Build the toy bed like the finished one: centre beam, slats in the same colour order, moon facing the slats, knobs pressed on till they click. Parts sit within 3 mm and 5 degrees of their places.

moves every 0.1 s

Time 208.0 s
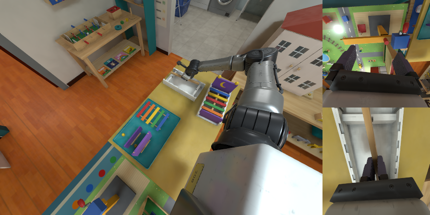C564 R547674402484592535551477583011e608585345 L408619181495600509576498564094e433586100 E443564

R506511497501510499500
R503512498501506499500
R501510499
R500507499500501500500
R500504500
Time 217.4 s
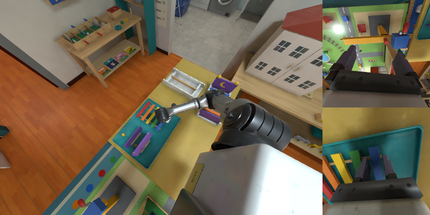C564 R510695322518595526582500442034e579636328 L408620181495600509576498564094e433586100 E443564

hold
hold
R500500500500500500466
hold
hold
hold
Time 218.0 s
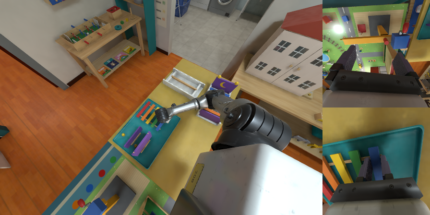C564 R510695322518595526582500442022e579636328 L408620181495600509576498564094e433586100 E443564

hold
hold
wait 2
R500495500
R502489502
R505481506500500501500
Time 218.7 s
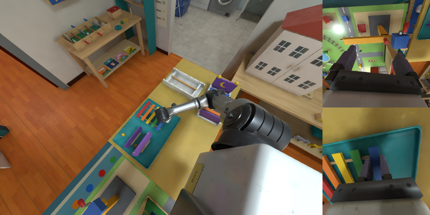C564 R510693322518595526582500442021e580635329 L408620181495600509576498564094e433586100 E443564

R510476511
R517476519500500501500
R523479526500500501500
R529485532501500502500
R533491536501501502500
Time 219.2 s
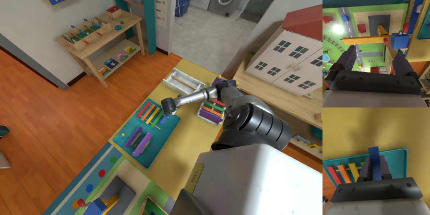C564 R520682333515595526582503442021e591622336 L408620181495599509576498564094e433586100 E443564

R535494538501501502500
R534495538501500502500
R535496538502500503500e521447515
R535496538502501503500
R535495538501501502500
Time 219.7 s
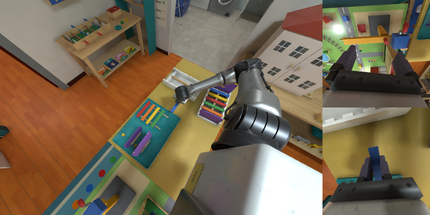C564 R539679354511595529581508442021e604595344 L408619181495600509576498564094e433586100 E443564

R534495538501500502500
R534495539501500502500
R535496538501501502500
R535495538501501503500
R534495538501501503500
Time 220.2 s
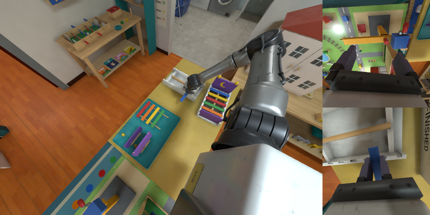C564 R557677374508595530580512441021e604569349 L408619181495600509576498564094e433586100 E443564

R533496537501500502500
R532498534501500502500
R528502530502500502500
R523506525
R515509517501501501500
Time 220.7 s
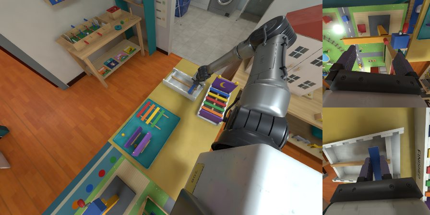C564 R573677392504595532579517441021e602562350 L408619181495600509576498564094e433586100 E443564

R509511510
R504510504
R501506501
R500503500
R500501500
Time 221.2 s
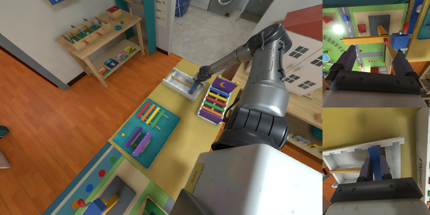C564 R576681394504594533578517440021e604567349 L408619181495600509576498564094e433586100 E443564

hold
hold
R500501500
R499503499
R499505499
R499506499
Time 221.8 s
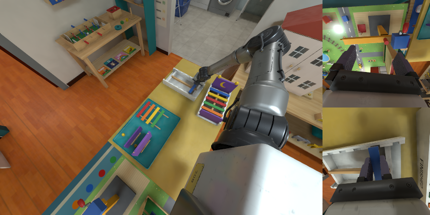C564 R576683394504594533578517440021e604569349 L408619181495600509576498564094e433586100 E443564

R500506500
R500505501
R500503502
R500502501501500499500
R501501500502500499500
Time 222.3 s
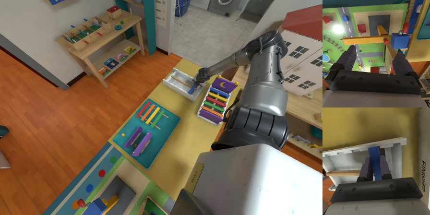C564 R576685395505594534579517441021e605572348 L408619181495600509576498564094e433586100 E443564

R501501500502500498500
R501501499500500498500
R501501499498500497500
R501501500496500494500
R500502500494500492500
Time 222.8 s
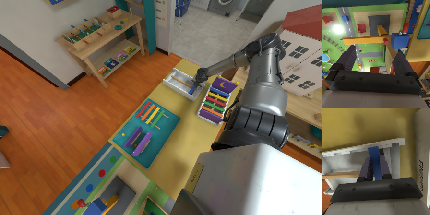C564 R576685394512595530580509440021e605574348 L408619181495600509576498564094e433586100 E443564

R499503500494500492500
R499503500496500494500
R499502500498500496500
R499502500499500499500
hold
hold
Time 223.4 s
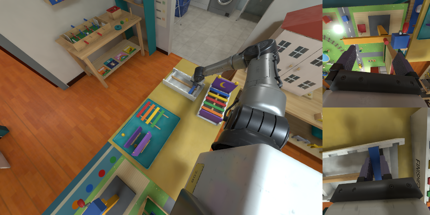C564 R576686394519595525580499440021e606579347 L408620181495600509576498564094e433586100 E443564

R499500500500500500500
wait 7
R500500500500500500514
hold
hold
hold
hold
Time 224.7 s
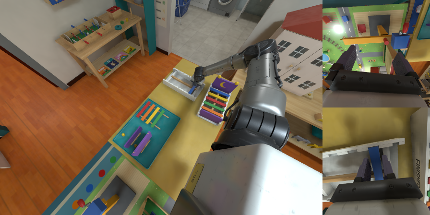C564 R576686394519595525580500440035e606579347 L408619181495600509576498564094e433586100 E443564

hold
R500500500
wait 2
R499495499
R498490498
R494482496
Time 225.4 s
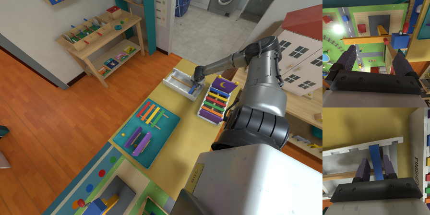C564 R575683394519595525580500440035e605577348 L408619181495600509576498564094e433586100 E443564

R487476492
R477476485
R468482478
R460490472
R456497469500499500500
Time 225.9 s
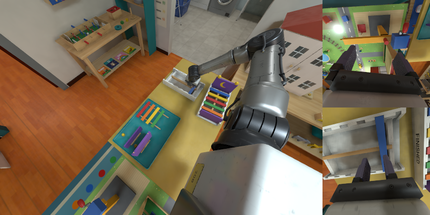C564 R559673383519595525580500440035e604571349 L408619181495600509576498564094e433586100 E443564

R454501468
R454503468
R454503469
R453503468500499500500
R453503468
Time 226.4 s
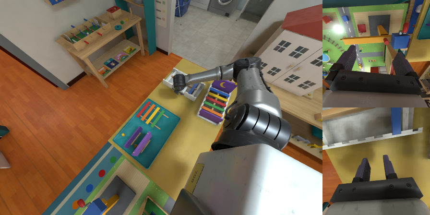C564 R534675366519595526581500442035e602597345 L408619181495600509576498564094e433586100 E443564

R453503468
R453503468
R454503468500499500500
R454503468
R454503468e457529494
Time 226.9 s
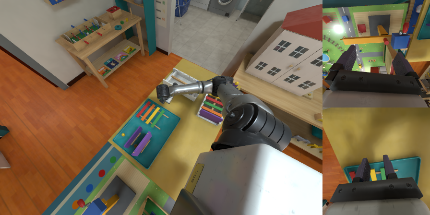C564 R509676349519595526582499442035e584621340 L408619181495600509576498564094e433586100 E443564

R457505471e457514501
R462506475501499500500e460508503
R471508481e468506501
R480511485e477504500
R490509492e487501500
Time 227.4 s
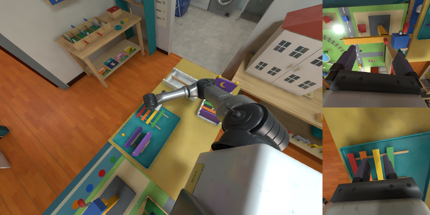C564 R492680339519594527582500443035e564626342 L408619182495600509576498565094e433586101 E443564

R496506497
R499503499
hold
hold
hold
R499504500
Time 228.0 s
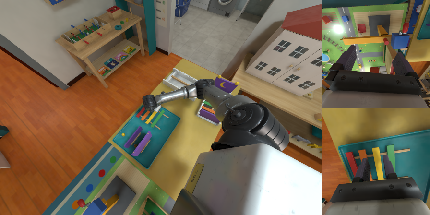C564 R492681337519595527582500443035e563627340 L408619181495600509576498564094e433586100 E443564

R499510498
R498517496
R498522496
R498524497
R498522497
